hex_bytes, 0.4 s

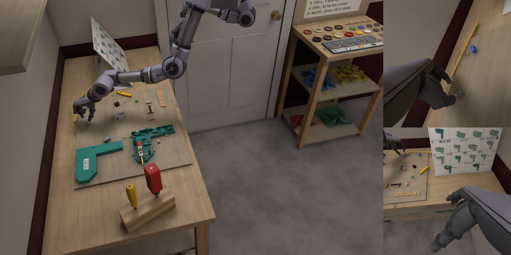R -79 796 1528, 26 82 -51, -91 39 16, 96, tips 15 -12 123, 26 105 124, 5 106 125, -16 106 122, -40 102 103. L -535 925 1088, -20 96 -22, 92 10 -37, 17, tips 15 -24 125, 22 -68 126, 5 -43 74, -11 -40 66, -27 -38 59. Base. Camera 1846, -2 68 73, 100 4 0

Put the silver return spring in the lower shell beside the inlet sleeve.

80080080080080080000080080080080080080080080080080080080080080080087D83590A7FB7F97EAD37800800800800800800800800800800800800800800800800800800
